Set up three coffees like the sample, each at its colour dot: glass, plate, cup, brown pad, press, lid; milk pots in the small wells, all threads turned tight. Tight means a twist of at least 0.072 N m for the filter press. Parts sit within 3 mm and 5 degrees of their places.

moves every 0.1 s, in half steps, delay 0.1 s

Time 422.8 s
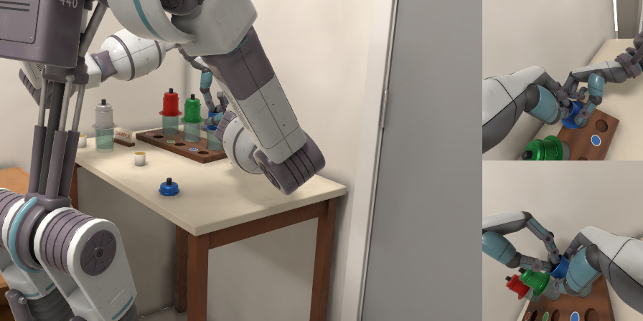C517 R482616727439525575577500563030t522523653i523590655m509556579e527596561 L481605729499600501401499490001t522452653i534431654m509431654e375575656

L505506505496612499500
L505506505498616500500
L506504503498616502500
L506504501498614502500
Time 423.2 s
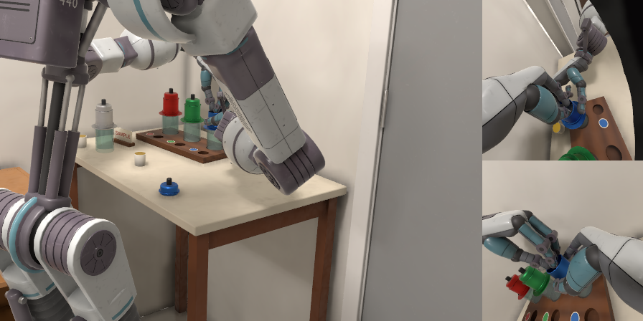C517 R483616727439525575578500563030t522523653i523590655m509556579e527596561 L482605729501600501421500561001t523452653i534431654m509431654e392561665

L506504501497590504500
L504502501499548504500
hold
hold
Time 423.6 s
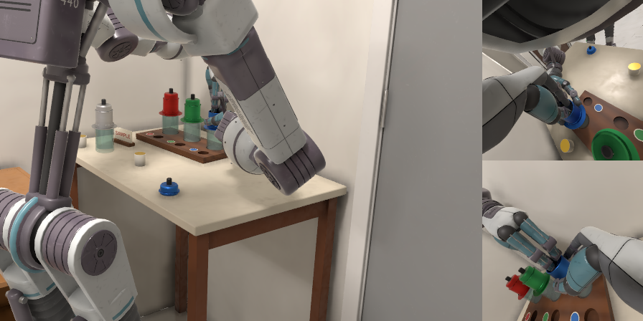C517 R483616727439525575577500563030t522522653i523590655m509556579e527596561 L483605729500600500470500595001t523452653i534431654m509431654e413546669

hold
hold
L505504497t500489496i499505498m499505498
L505504493t499496498i499501499m500500499
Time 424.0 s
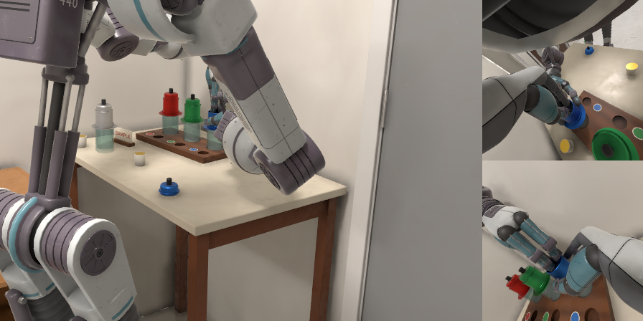C517 R483616727439525575577500563030t522522653i523590655m509556579e527596561 L482605729500600500470500595001t523452653i534430654m509431654e413546669

L503502492t499504500i500496500m500495500
L503500494500494500500t499506501i500494501m500493501
L503496496500458500500t499506500i500494500m500493501
L502494498500418500500i500497500
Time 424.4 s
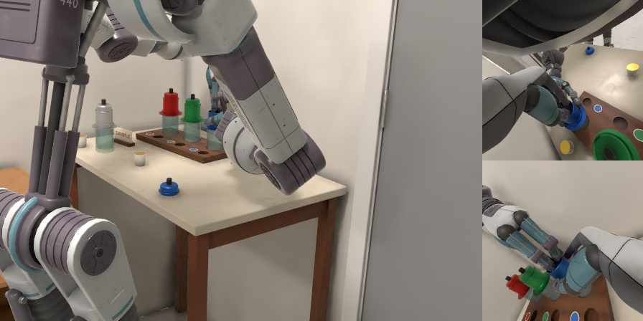C517 R483616727439525575577500563030t522522653i523590655m509556579e527596561 L483605728500600500468500595009t522457653i534428654m509428654e412547669

L496494501500392500500t499502499i500497500m500496501
L494494501500384498500
L496496501501384496500t499500500i500500501m500500501
L498498498501388496500t500499500i500501500m500501500
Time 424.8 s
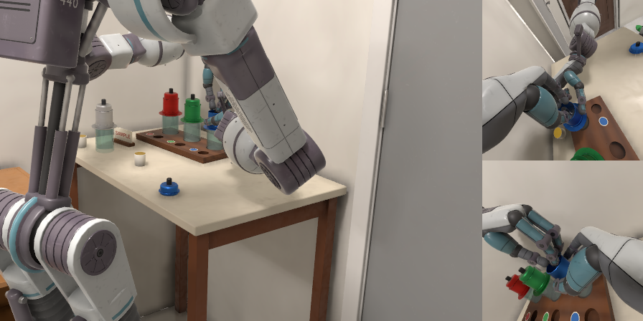C517 R482616728439525575577500563030t522522653i523590655m509556579e527595561 L483604729498600500417498556017t521461653i534424654m509423655e392562665

L500498498501392496500e436584438
L500500500502394498500t500498500
L500504500502396498500e474570440
L498500502502396498500
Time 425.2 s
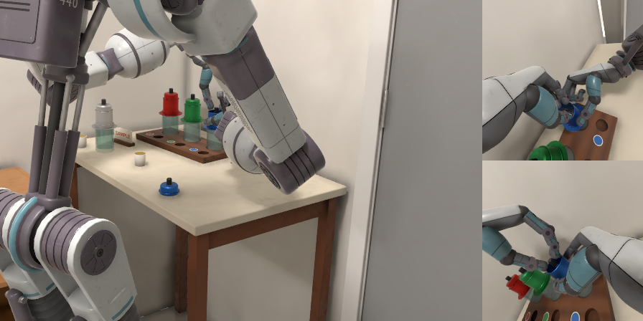C517 R482616728439525575577500563030t522522653i523590655m509556579e527595561 L482603728499600499401499484015t521460653i534425654m509424655e378578654

L500502498502394498500
L502500500504388501500
L504504499504382503500
L504506499504376503500
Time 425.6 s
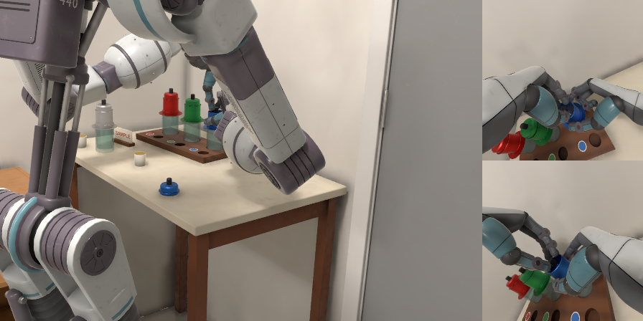C517 R482616728439525575577500563030t522522653i523590655m509556579e527596561 L482603728500600499438499422014t521459653i534425654m509424655e379588645

L504504499504376503500
L502500500504408503500
L502500500
L498500502501488504500
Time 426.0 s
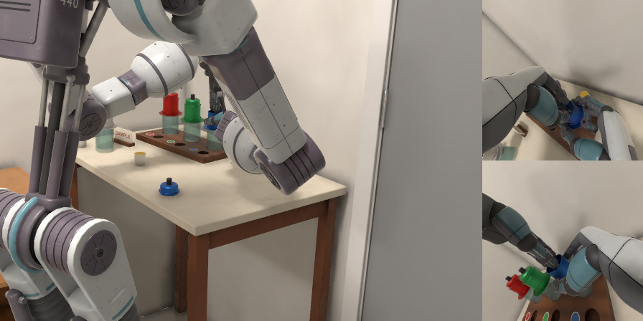C517 R483616728439525575577500563030t522522653i523590655m509556579e527596561 L483604728502600499511499401014t521459653i534425654m509424655e398593637

hold
hold
hold
L502502500
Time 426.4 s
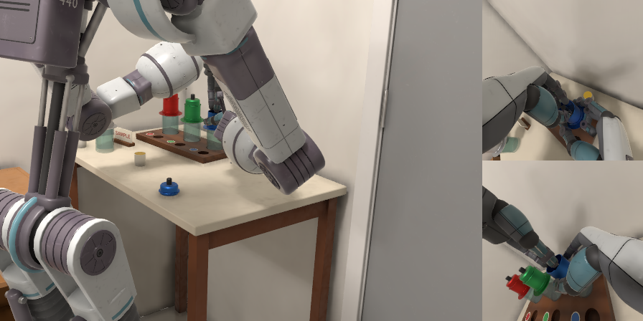C517 R482616728439525575577500563030t522522653i523590655m509556579e527596561 L482604728500600500516500401014t521459653i534425654m509424655e400593638

L500502502
L498504502
hold
L500502500
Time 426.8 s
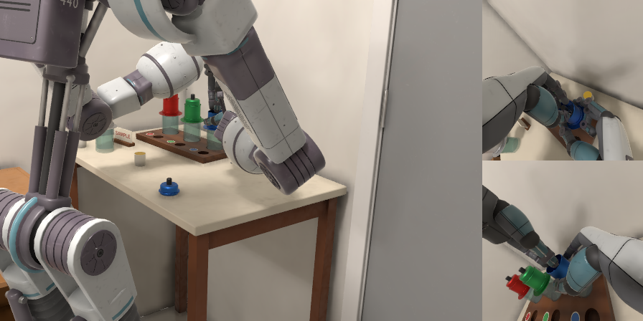C517 R482616728439525575577500563030t522522653i523590655m509556579e527596561 L482604728500600500516500401014t521459653i534425654m509424655e400593638

hold
hold
L500504500t500499500i500502500m500503500
L502508500t500496500i500504500m500505500
Li500504500m500505500
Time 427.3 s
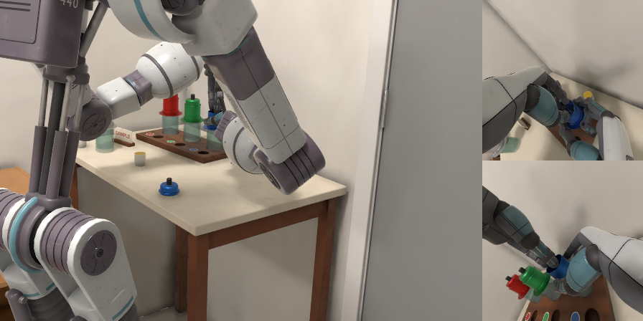C517 R482616728439525575577500563030t522522653i523590655m509556579e527596561 L482604728500600500516500401013t521459653i534426654m509426655e400593637

L502508500t500496500i500504500m500505500
L500504498t500497500i500505500m500500499
Lt500501500i500505500
Lt501499499i500501499m500503499
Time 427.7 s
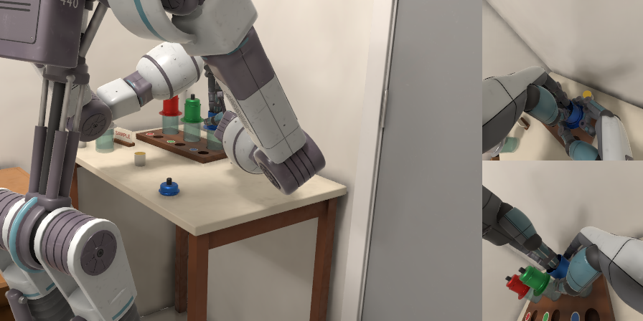C517 R482616728439525575577500563030t522522653i523590655m509556579e527596561 L482606728500600500516500401005t521454653i534430655m509429655e400593637

L500504500500508500500t501494498i499503498m500506498
L500504500500548500500t502488496i498505497m500508497
L498502500500592500500t501488496i498506498
L496502501498616500500
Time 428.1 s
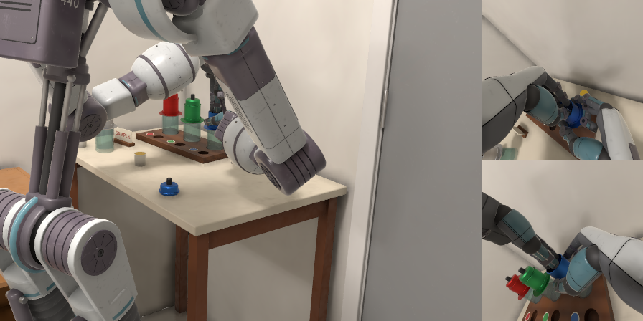C517 R483616727439525575577500563030t522522653i523590655m509556579e527596561 L482606728499600500495500400002t522453652i534430654m509431654e396594637

L495502503496622497500
L497502504497616495500
L499502504497608495500
L499502504496604497500
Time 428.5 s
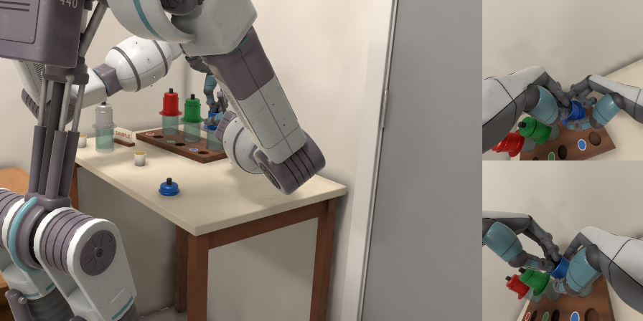C517 R483616727439525575577500563030t522522653i523590655m509556579e527596561 L482606728498600500425499434002t522453652i533430654m509431654e378588645

L499504506496602497500
L501504506496602497500
L501504506496604497500
L503504505496606499500
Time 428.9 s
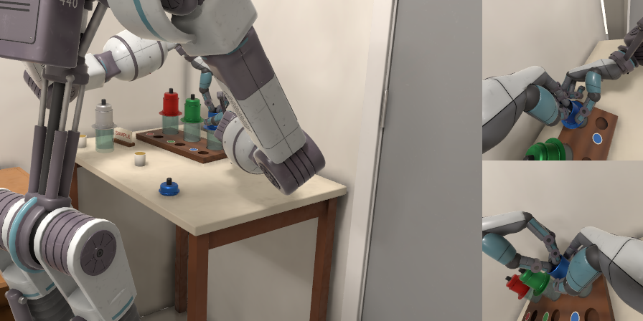C517 R482616727439525575577500563030t522522653i523590655m509556579e527596561 L481606729499600501400499499002t522453652i533430654m509431654e377577655

L503504505498610500500
L505504505498614502500
L505504505498616502500
L506502503498614502500
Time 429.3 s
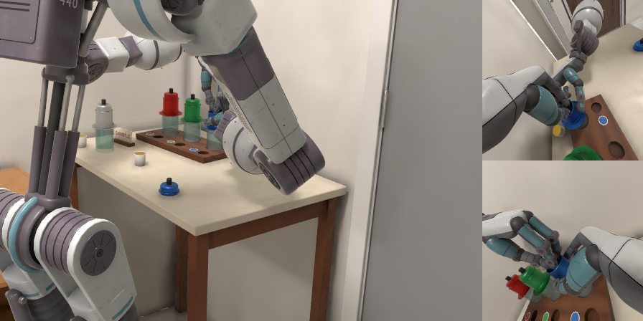C517 R483616727439525575578500563030t522522653i523590655m509556579e527596561 L482606729501600500435500576002t522453652i533430654m509431653e399557667

L504502503500586502500
L504502503499544504500
hold
hold
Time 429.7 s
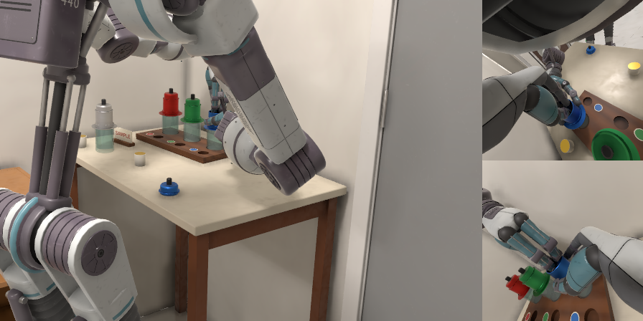C517 R483616727439525575577500563030t522522653i523590655m509556579e527596561 L482606729501600499469501595002t522453652i533430654m509431653e413547669

L500502502
L502502500t500492498i499504499m500504499
L503504496t500498500i500501500m500501500
L503506492t500501500i500499500m500499500
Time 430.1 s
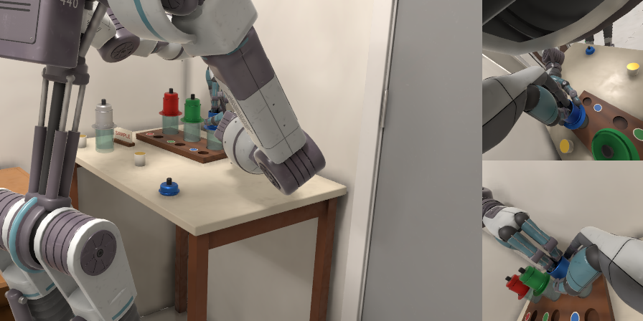C517 R483616727439525575577500563030t522522653i523590655m509556579e527596561 L483606729500600500469500595003t522454653i534430655m509431654e413547669

L503504494
L503502496500490500500t500500499i500498500m500498500
L502496498500452500500t500499499m500498500
L500492500500414500500t500500499i500497500m500497500
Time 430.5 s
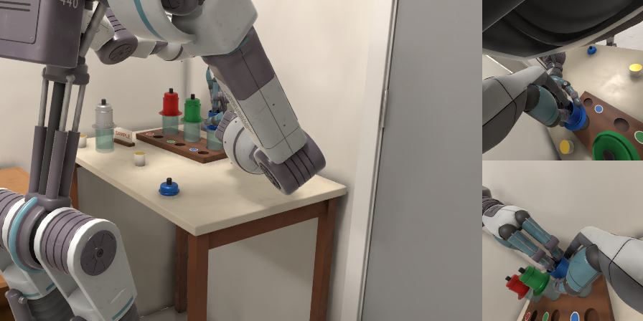C517 R483616727439525575577500563030t522522653i523590655m509556579e527596561 L483606728500600500464500593007t522457653i533429654m509430653e412548669

L496490499500390500500m500496500
L496490499500384498500
L498494500500386498500t500498499m500499500
L500498498501390496500t500497499
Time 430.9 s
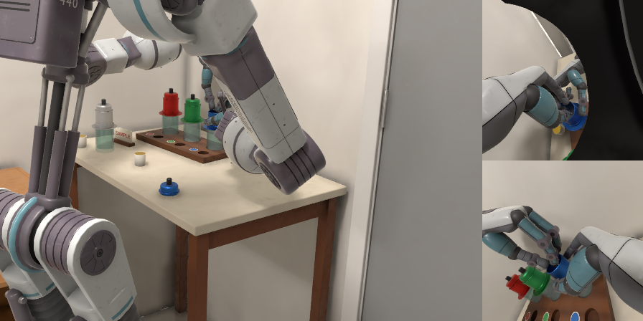C517 R482616728439525575577500563030t522522653i523590655m509556579e527596561 L482604729498600500411499545011t522458652i533426654m509427653e392564664

L500500498503392496500m500501500
L498500498502394498500
L500498498502396498500t501498500
L502500498502398498500
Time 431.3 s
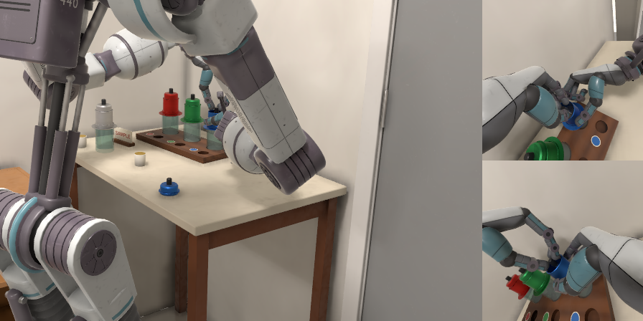C517 R482616728439525575577500563030t522522653i523590655m509556579e527596561 L482603728499600499404498473009t522456651i533426654m509427653e376577654

L502502498502398498500t500501501i500499500m500499500
L502502500502394498500
L502502500504388501500m500499501
L502502498504382501500
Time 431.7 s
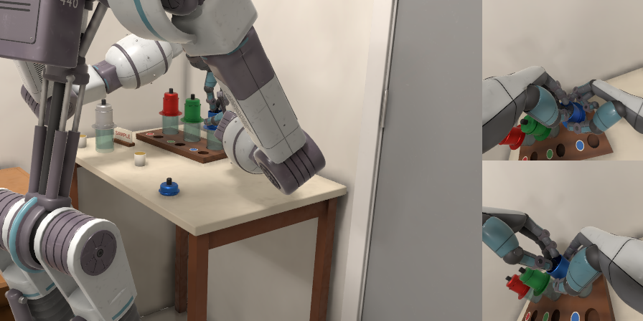C517 R482616728439525575577500563030t522522653i523590655m509556579e527596561 L482604728500600498445499416010t522456652i533426654m509427653e377586646

L504504499504378503500t500501500m500499500
L504502501504406503500t500502501m500499500
L504498501504450503500
L498500502
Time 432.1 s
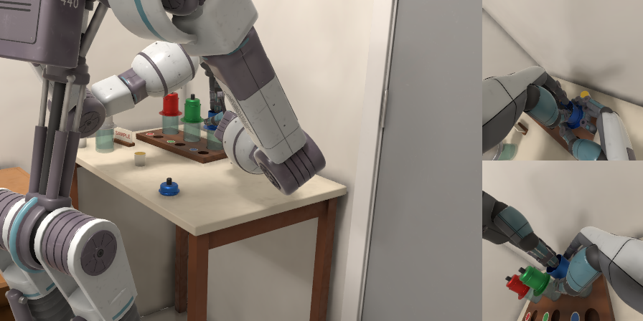C517 R483616728439525575577500563030t522522653i523590655m509556579e527596561 L483604728501600499512499401012t522458653i533425654m509425654e396592640

Lt500501500
hold
L500502500500500502500
L502500500t499500500
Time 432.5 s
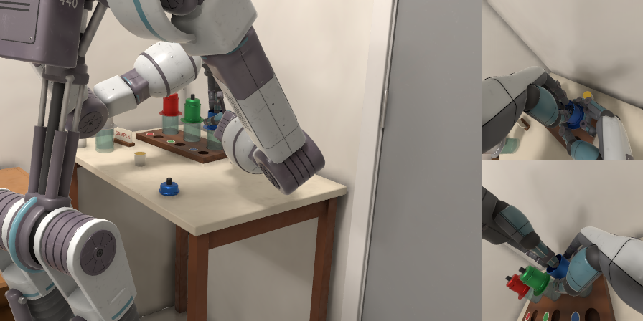C517 R482616728439525575577500563030t522522653i523590655m509556579e527596561 L482604728500600500515500401013t522459653i533425654m509425654e397592639

L500504502t499497500i500503500m500503500
L500508502t499496500i500504500m500504500
L498510502t500495500i500505500m500504500
L500512500t500495500i500505500m500499500
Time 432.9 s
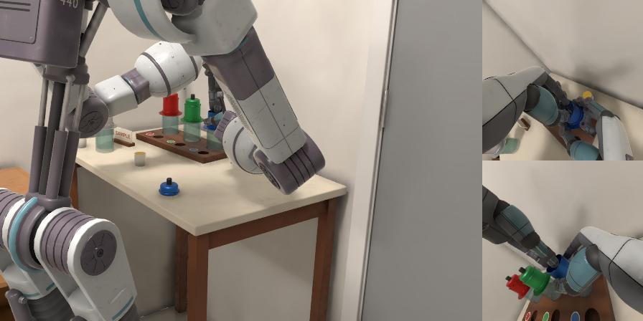C517 R482616728439525575577500563030t522522653i523590655m509556579e527596561 L482604728500600500515500401010t521458653i534428655m509427654e398592639

L500512500t500495500i500501500m500499500
Lt500499499i500501499m500502499
L500504498t501494498i499504498m500506498
Lt502490496i498507497m499508497
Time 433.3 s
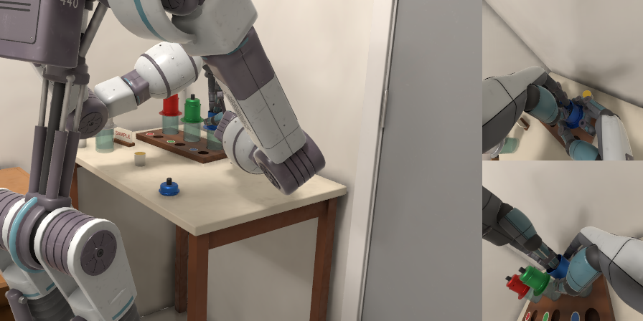C517 R482616728439525575577500563030t522522653i523590655m509556579e527596561 L482606728500600500515500401005t521454653i534429655m509428654e397592639

L500502500500528500500t501492497i499505498m499505498
L500502500500568500500t501492497i499506498
L496502501498600500500t502491497m500505498
L494502501498612498500t501489496e397472532
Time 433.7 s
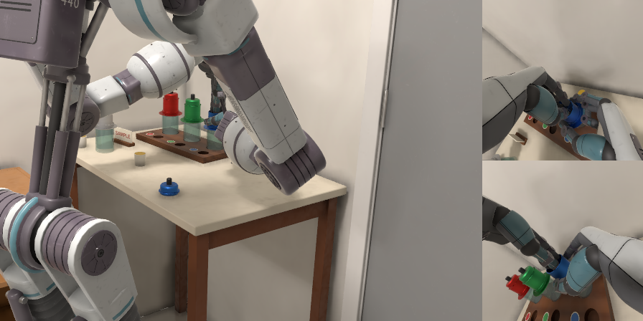C517 R483616727439525575577500563030t522522653i523590655m509556579e527596561 L482606728499600500486500401002t522452652i534431654m508430653e392592640

L495502503498612498500t501489497
L499502504496608497500i498506498
L501502504496606497500
L501502504497604495500
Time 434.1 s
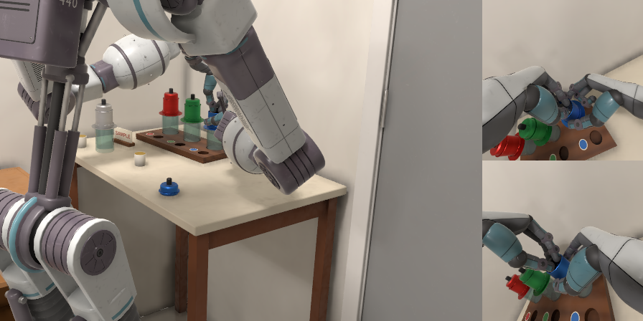C517 R483616727439525575577500563030t522522653i523590655m509556579e527595561 L481606728498600500422499438001t522452652i534431654m509431653e375585647

L501502506497604495500
L501504504496604497500e528436556
L503504505496604499500
L503504505496606499500
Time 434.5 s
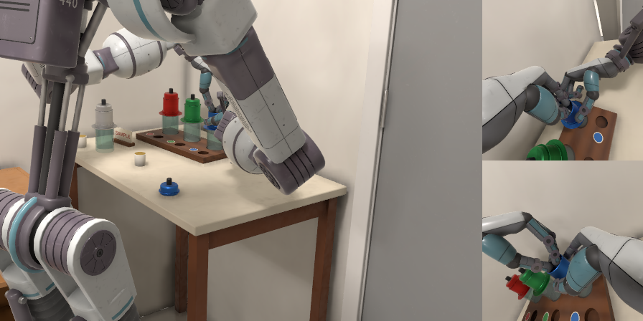C517 R482616727439525575578500563030t522522653i523590655m509556579e527596561 L481606729499600501400499505001t522452652i533430654m509431653e375574657

L505504505496610499500
L505504505498612500500
L506502503498604502500
L504502501498566502500
